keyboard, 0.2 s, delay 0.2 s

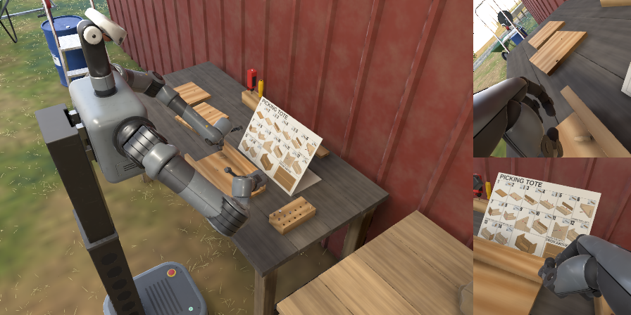R 50 1131 1141, -15 87 47, 81 -16 57, 0, tips 38 64 102, 25 42 64, 6 40 64, -13 37 60. L -113 1181 1442, 0 100 1, 50 1 -87, 7, tips 17 -30 108, 25 -63 109, 6 -44 75, -13 -40 67. Base. Camera 2048, -1 66 76, 100 1 0

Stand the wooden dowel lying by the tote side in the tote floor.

L> d1 f20 s1
